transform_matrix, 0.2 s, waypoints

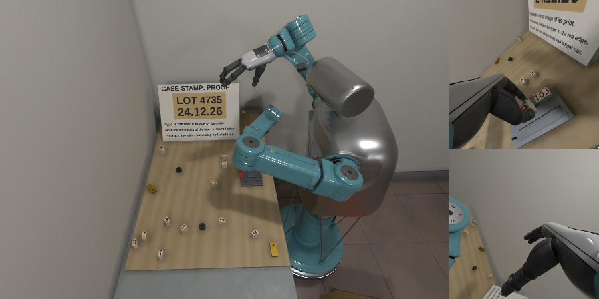R 444 66 523, 44 -12 -89, 76 58 30, 96, tips 15 -12 123, 21 106 124, 4 106 125. L 396 -43 111, -16 -4 -99, -94 -31 16, 9, tips 15 -31 125, 15 -66 126, 7 -44 66. Base. Camera 356 746 925, 14 -68 -72, -98 -19 -1
right matrix: -0.476 0.763 0.437 0.444 0.809 0.575 -0.122 0.066 -0.345 0.295 -0.891 0.523; gripper: 0.096; thumb: 0.015 -0.012 0.123; index: 0.021 0.106 0.124; middle: 0.004 0.106 0.125
left matrix: 0.317 -0.935 -0.157 0.396 -0.948 -0.314 -0.042 -0.043 -0.010 0.162 -0.987 0.111; gripper: 0.009; thumb: 0.015 -0.031 0.125; index: 0.015 -0.066 0.126; middle: 0.007 -0.044 0.066
base: 0.000 0.000 0.000

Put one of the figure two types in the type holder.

right matrix: -0.473 0.770 0.428 0.445 0.814 0.568 -0.124 0.066 -0.338 0.290 -0.895 0.523
left matrix: 0.214 -0.961 -0.173 0.384 -0.977 -0.212 -0.034 -0.086 -0.004 0.176 -0.984 0.090; gripper: 0.000; thumb: 0.015 -0.036 0.123; index: 0.015 -0.061 0.124
